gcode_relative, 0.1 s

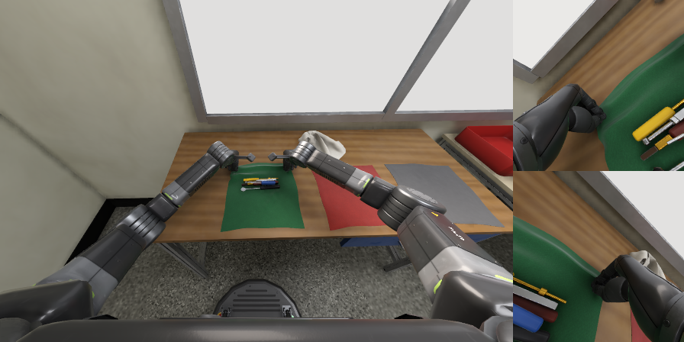R 598 -139 854, 2 0 -100, 100 4 2, 0, tips 15 46 124, 21 51 126, 5 46 125, -13 47 122, -27 49 110. L 597 97 854, 2 -1 -100, -100 7 -2, 0, tips 12 -46 122, 20 -46 124, 3 -47 125, -13 -47 121, -28 -49 109. Base. Head 0 49. Camera 73 -1 1445, 65 0 -76, 0 -100 0

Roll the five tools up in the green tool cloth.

G4 P0
